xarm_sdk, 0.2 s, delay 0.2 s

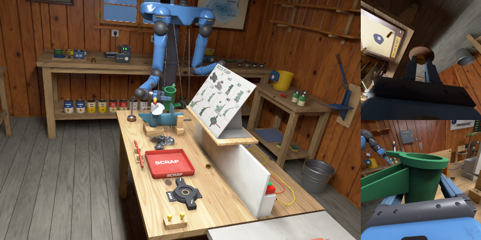R 405 -274 940, 53 85 -1, 85 -53 1, 88. L 393 257 934, 34 3 -94, -8 100 0, 24. Base. Camera 2082 -1302 1623, -76 52 -40, 52 85 11
right.set_servo_cartesian([404.6, -273.8, 939.8, 116.0, -89.3, 122.2])
right.set_gripper_position(797)
left.set_servo_cartesian([393.4, 256.6, 934.1, 179.9, 19.9, -175.2])
left.set_gripper_position(220)
base.move(0.0, 0.0, 0.0)

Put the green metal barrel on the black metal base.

right.set_servo_cartesian([411.2, -257.8, 922.1, 90.2, -80.6, 147.8])
right.set_gripper_position(709)
left.set_servo_cartesian([392.2, 257.5, 934.6, 180.0, 20.0, -175.2])
left.set_gripper_position(3)
base.move(0.0, -0.1, 0.0)
